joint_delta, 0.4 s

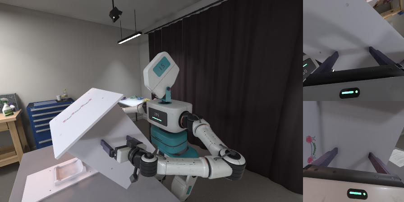R joints 67 59 -59 77 -15 80 -49, 497 -186 373, -6 100 0, 84 5 -55, 127. L joints 76 61 -75 100 -13 49 86, 482 79 374, 7 -100 -4, 98 6 20, 127. Torso joints 315. Base. Camera 682 658 703, -58 -78 -22, -80 60 -3

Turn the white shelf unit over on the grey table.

R502474465528507439626501 L502483472472533511601501 T501 B500500500
